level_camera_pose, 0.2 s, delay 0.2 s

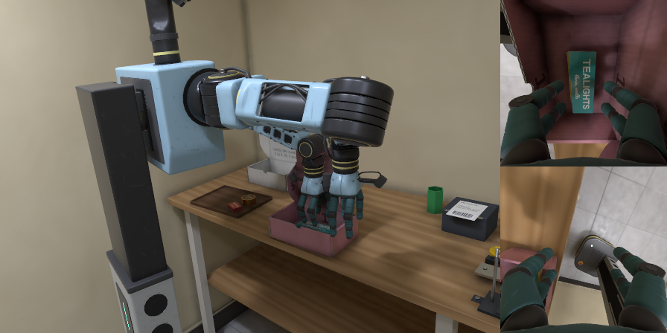R 190 444 865, 0 100 0, -47 0 -88, 84, tips 19 -50 131, 19 50 131, -19 50 131, -19 -50 131. L 151 535 1105, 0 100 0, 68 -1 73, 54, tips 19 36 131, 19 -35 131, -19 -35 131, -19 35 131. Base. Camera 1410, -3 31 95, 100 10 0
R548611466500600500453500412084t500500500i500500500m500500500r500500500 L538634526500600500568499573054t500500500i500500500m500500500r500500500 B500500500

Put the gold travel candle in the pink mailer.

L522625524500600500569500572055r500501500
